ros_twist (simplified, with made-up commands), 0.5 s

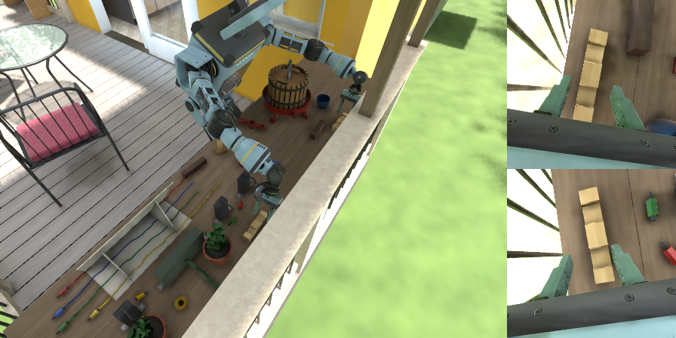R 647 -548 66, 2 -49 -87, -100 -5 0, 56. L 660 282 69, -2 -52 -86, -100 4 0, 56. Base. Camera 972 -1084 1168, -36 51 -78, 82 57 0

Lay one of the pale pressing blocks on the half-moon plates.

right_twist: {linear: {x: -0.013, y: -0.019, z: -0.028}, angular: {x: 0.00, y: 0.00, z: -0.03}}
right_gripper: {position: 0.056}
left_twist: {linear: {x: 0.002, y: -0.002, z: -0.034}, angular: {x: 0.00, y: 0.00, z: 0.00}}
left_gripper: {position: 0.056}
cmd_vel: {linear: {x: 0.000, y: 0.000}, angular: {z: 0.000}}
